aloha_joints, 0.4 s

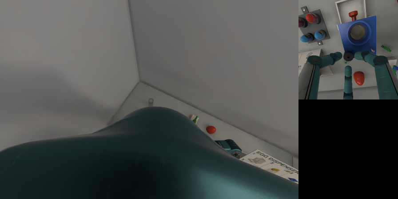R joints 80 17 77 -39 -81 -103, 89 -433 162, 0 -5 -100, 90 44 -2, 34, tips 0 -25 152, 22 13 152, -22 13 152. Torso joints 840. Base. Camera 90 9 962, 42 6 -91, 15 -99 0
[1.389, 0.297, 1.342, -0.684, -1.408, -1.801, 0.23, 0.000, -0.025, 0.152, 0.022, 0.013, 0.152, -0.022, 0.013, 0.152, 0.840, 0.000, 0.000, 0.000]

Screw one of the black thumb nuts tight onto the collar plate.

[1.487, 0.162, 1.469, -0.311, -0.935, -2.661, 0.17, 0.000, -0.020, 0.152, 0.018, 0.011, 0.152, -0.018, 0.011, 0.152, 0.840, 0.000, 0.000, 0.000]
